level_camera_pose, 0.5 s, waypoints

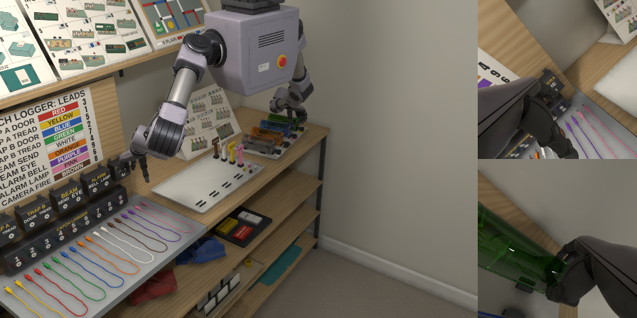R 290 1007 2208, 16 98 -9, 64 -3 76, 39, tips 14 19 124, 24 81 125, 5 65 123, -13 69 121, -33 69 109. L -402 856 1441, 0 100 0, 69 0 -73, 96, tips 15 12 123, 26 -105 124, 5 -106 125, -16 -106 122, -40 -102 103. Base. Camera 1060, -1 49 87, 100 2 0
R573752802516598491564497576039t500500500i500500500m500500500r500500500l500500500 L399714610500600500569500427096t500500500i500500500m500500500r500500500l500500500 B500500500

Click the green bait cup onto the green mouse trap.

R572754802516598491564497576024t505523495i498479496
